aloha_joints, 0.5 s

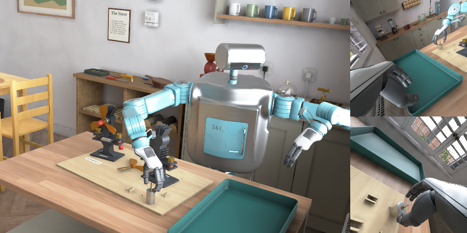R joints 92 31 -71 60 93 -64 -31, 680 -177 84, 0 0 -100, 58 82 0, 50, tips 15 15 125, 21 79 125, 4 80 126. L joints 100 78 -71 114 99 -63 26, 500 282 192, -11 -33 -94, -95 30 0, 32, tips 15 -23 125, 21 -70 126, 4 -70 125. Torso joints 199. Base. Camera 1828 195 707, -93 -25 -29, -28 96 7
[1.737, 1.355, -1.243, 1.989, 1.736, -1.103, 0.452, 0.33, 0.015, -0.023, 0.125, 0.021, -0.070, 0.126, 0.004, -0.070, 0.125, 1.612, 0.536, -1.242, 1.050, 1.625, -1.118, -0.539, 0.52, 0.015, 0.015, 0.125, 0.021, 0.079, 0.125, 0.004, 0.080, 0.126, 0.199, 0.000, 0.000, 0.000]

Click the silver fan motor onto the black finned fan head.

[1.739, 1.356, -1.242, 1.990, 1.737, -1.105, 0.453, 0.33, 0.015, -0.024, 0.125, 0.021, -0.070, 0.126, 0.004, -0.070, 0.125, 1.586, 0.537, -1.280, 1.042, 1.642, -1.063, -0.561, 0.52, 0.015, 0.014, 0.125, 0.021, 0.079, 0.125, 0.004, 0.080, 0.125, 0.199, 0.000, 0.000, 0.000]
